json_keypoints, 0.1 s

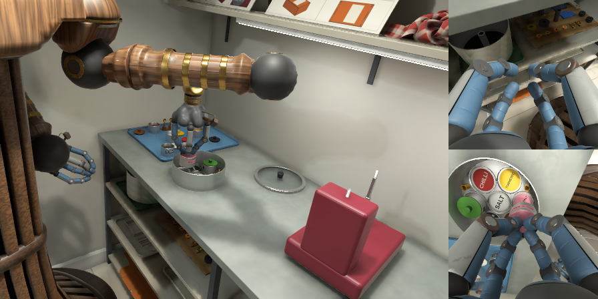R 435 -343 961, 0 0 -100, -50 87 0, 10, tips 0 -15 179, 14 0 178, 0 14 179, -16 0 179. L 350 66 763, 57 -66 -49, -32 -73 60, 29, tips 0 25 178, 24 0 178, 0 -24 178, -24 0 178. Base. Camera -540 -890 1495, 84 35 -42, 43 -89 12
{"right": {"points": [434.8, -343.3, 1081.4, 442.5, -355.9, 961.4, 427.7, -330.3, 961.4], "thumb": [0.0, -14.9, 178.8], "index": [13.7, -0.3, 178.4], "middle": [0.3, 14.3, 178.5], "ring": [-15.5, -0.1, 178.6]}, "left": {"points": [281.8, 145.1, 821.6, 342.3, 48.1, 777.4, 358.2, 84.0, 747.8], "thumb": [0.0, 24.6, 178.5], "index": [24.1, 0.0, 178.5], "middle": [0.0, -24.1, 178.5], "ring": [-24.3, 0.0, 178.5]}, "base": [0.0, 0.0, 0.000]}

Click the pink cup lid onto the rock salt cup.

{"right": {"points": [435.5, -343.1, 1078.2, 440.7, -351.6, 958.2, 430.7, -334.3, 958.2], "thumb": [0.0, -2.1, 171.4], "index": [-4.2, -0.4, 167.4], "middle": [0.2, -3.9, 167.6], "ring": [2.9, -0.2, 168.2]}, "left": {"points": [281.4, 144.9, 821.6, 341.9, 47.9, 777.6, 357.8, 84.0, 747.8], "index": [24.5, 0.0, 178.7], "middle": [0.0, -24.5, 178.6], "ring": [-24.6, 0.0, 178.6]}, "base": [0.2, 0.0, 0.000]}
